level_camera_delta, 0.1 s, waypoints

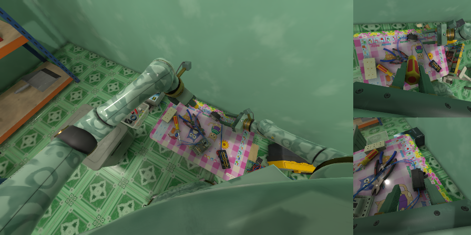R 292 660 280, -61 60 52, 64 -2 77, 54. L 60 434 262, 51 85 10, 57 -25 -78, 25. Camera 1013, 0 92 40, 100 0 0

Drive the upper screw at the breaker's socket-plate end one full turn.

R513510505498503501500 L512475505521513511490
